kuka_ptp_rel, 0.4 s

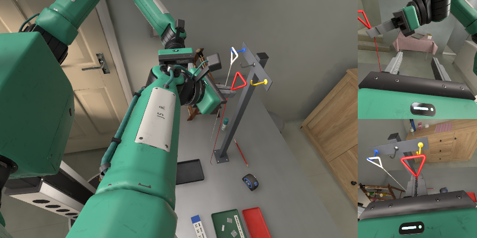R joints 121 29 -111 118 43 -57 -81, 635 -11 582, 84 31 -44, 30 -95 -9, 4. L joints 127 49 -137 117 -143 -39 -124, 506 70 562, -2 -99 -11, -100 2 -2, 70. Torso joints 810. Camera 461 -351 934, 6 60 -80, 99 -11 0

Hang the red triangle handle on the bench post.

R: PTP_REL {A1 0.60, A2 -1.48, A3 0.00, A4 -0.95, A5 2.14, A6 -2.89, A7 0.56}
R: GRIP(0.1)
